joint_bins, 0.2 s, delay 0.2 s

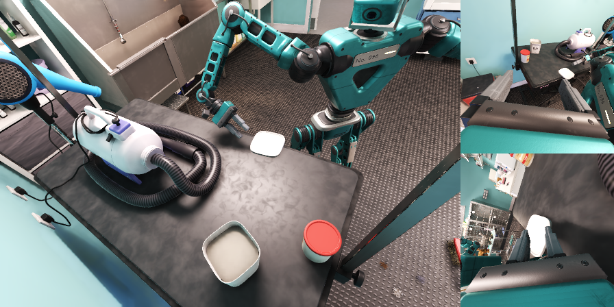R joints 57 147 -114 108 3 69 -82, 100 -481 67, 74 50 -45, 5 -71 -70, 32. L joints 64 50 -12 131 -68 73 4, 317 97 344, 24 -91 -33, -97 -24 -4, 94. Torso joints 256. Camera 688 -570 637, -65 3 -76, 21 97 -15

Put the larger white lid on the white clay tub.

119 127 112 131 142 129 131 87 126 128 129 129 128 127 128 255 130
